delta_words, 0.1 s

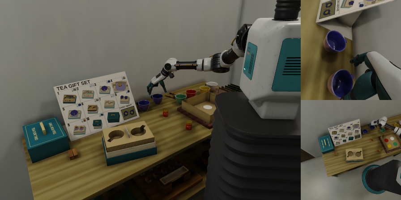R 33 573 1325, 4 98 21, -100 6 -7, 96, tips 15 -9 124, 23 102 125, 7 102 125, -10 41 66, -21 39 60. Base. Camera 673, -1 43 90, 100 3 0

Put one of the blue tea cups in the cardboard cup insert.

R down 10 away 15 ccw 1 tipleft 3t500500500i500500500m500500500l500500500 B500500500
